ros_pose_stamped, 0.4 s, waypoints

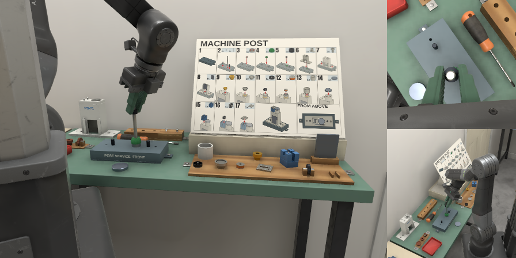R 265 -249 141, 41 23 -88, 48 -88 0, 18. Camera -490 -96 303, 88 -39 -28, -40 -91 -1
pose: {position: {x: 0.2648, y: -0.2487, z: 0.1408}, orientation: {x: -0.940, y: -0.240, z: -0.236, w: 0.060}}
gripper: {position: 0.0177}

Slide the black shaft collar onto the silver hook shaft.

pose: {position: {x: 0.2651, y: -0.2495, z: 0.1153}, orientation: {x: -0.940, y: -0.240, z: -0.236, w: 0.059}}
gripper: {position: 0.0100}
